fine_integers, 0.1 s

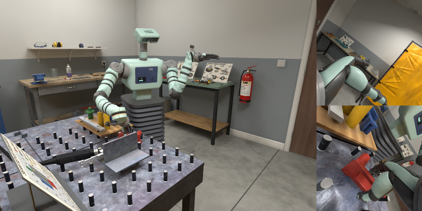R 488 -281 814, 7 12 -99, -84 55 0, 50, tips 13 8 105, 18 70 106, 4 70 106. L 532 258 1266, 88 -46 -8, -47 -88 -5, 81, tips 13 10 103, 18 -89 104, 3 -89 105. Base. Camera 1524 -559 1313, -87 40 -28, 42 91 -1
48814,-28055,81447,-14317,26567,1040,4959,1275,809,10462,1817,7027,10588,366,7027,10553,53207,25847,126625,20436,-5555,19039,8060,1271,1030,10332,1783,-8900,10427,343,-8949,10526,0,0,0

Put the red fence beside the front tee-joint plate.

48832,-28039,81467,-14316,26562,1039,3999,1277,1427,10463,1817,6728,10588,366,6511,10554,53224,25846,126614,20436,-5556,19039,8060,1269,1025,10334,1784,-8896,10429,343,-8945,10527,-4,-16,3
